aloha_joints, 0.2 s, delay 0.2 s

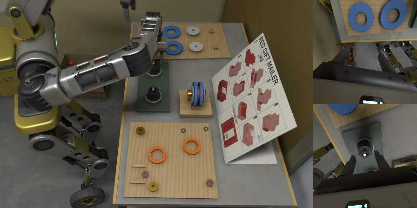R joints 103 5 -110 77 -73 76 -4, 469 21 94, 0 0 -100, 95 -32 0, 56. L joints 112 62 -111 100 -80 87 4, 441 323 141, 0 0 -100, -54 -84 0, 83. Torso joints 416. Base. Camera 234 -788 909, 17 57 -80, 96 -29 0
[1.957, 1.087, -1.939, 1.754, -1.403, 1.514, 0.065, 0.75, 1.792, 0.089, -1.912, 1.341, -1.279, 1.318, -0.072, 0.51, 0.416, 0.000, 0.000, 0.000]

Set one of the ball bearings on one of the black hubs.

[1.959, 1.087, -1.938, 1.754, -1.402, 1.517, 0.064, 0.75, 1.889, 0.381, -1.944, 1.678, -1.293, 1.301, -0.033, 0.33, 0.415, 0.000, 0.000, 0.000]
